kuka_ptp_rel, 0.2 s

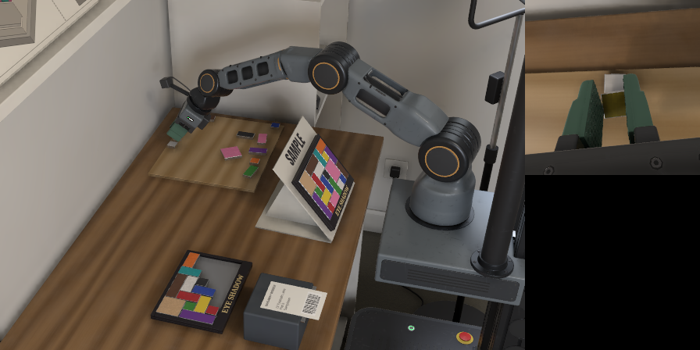R joints 14 59 58 24 31 142, 755 -137 57, 59 6 -81, 11 -99 0, 22. Torso joints 415. Base. Camera 110 1479 1111, 20 -80 -57, -97 -25 1

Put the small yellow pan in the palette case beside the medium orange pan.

PTP_REL {A1 -2.32, A2 -5.40, A3 8.90, A4 6.73, A5 -0.91, A6 -10.94}
GRIP(0.2)
